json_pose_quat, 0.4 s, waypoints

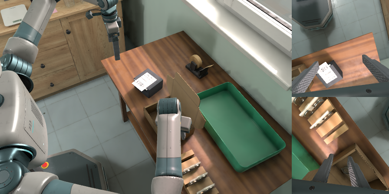R 658 -144 125, 25 5 -97, -78 61 -17, 42. L 503 330 257, 0 0 -100, 0 100 0, 128. Camera 384 -560 1035, 18 57 -80, 95 -30 0
{"right": {"position": [0.658, -0.144, 0.125], "rotation": [0.125, -0.441, 0.888, -0.034], "gripper": 0.042}, "left": {"position": [0.503, 0.330, 0.257], "rotation": [0.001, 0.000, -1.000, 0.001], "gripper": 0.128}}

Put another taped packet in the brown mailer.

{"right": {"position": [0.672, -0.239, 0.115], "rotation": [0.037, -0.173, 0.984, 0.000]}, "left": {"position": [0.504, 0.330, 0.257], "rotation": [0.001, 0.000, -1.000, 0.000]}}
